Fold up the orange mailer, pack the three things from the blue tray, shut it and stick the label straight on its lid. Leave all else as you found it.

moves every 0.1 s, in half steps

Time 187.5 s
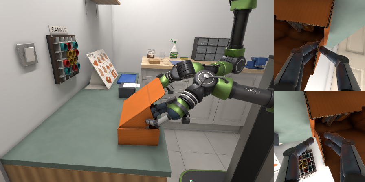C521 R515574425423560476517482403026t500478645i512520647m488521646e638535458 L514574367423559524483517403000t500507644i512493646m488493646e638535334

hold
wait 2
R533474514496502500500
R564452525492506499500
R580442526484516497500
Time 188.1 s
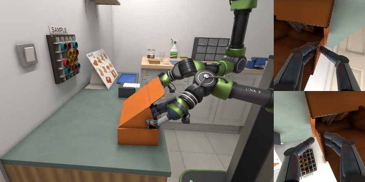C521 R518571426423560476515481403026t500478646i512521647m488521646e642534460 L514574367423559524483517403000t500507644i512493646m488493646e638535334

R575444517476524498500 L502500502
R563452506468530498500
R552460496466532496500
R546466493464534497500
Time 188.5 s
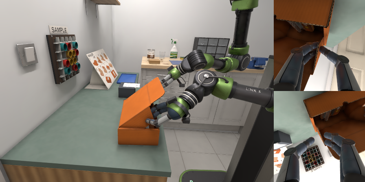C521 R528563428421557478504469405026t500478646i512521647m488521646e649532465 L515573367423559524483517403000t500507644i512493646m488493646e638535334

R541468489464534497500
R537470485464534497500
R531472480464534495500
R524472476464534495500 Lt500484492i500519489m500519490
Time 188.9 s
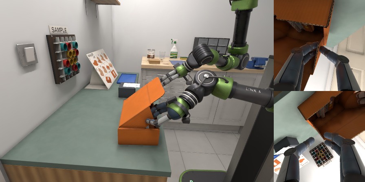C521 R535558426418555482484448416026t500478646i512521647m488521646e649531468 L515573367423559524483517403000t500507644i512493646m488493646e638535334

R518474471464534495500
R514476467464534497500
R509476463464534497500
R507476461464534497500
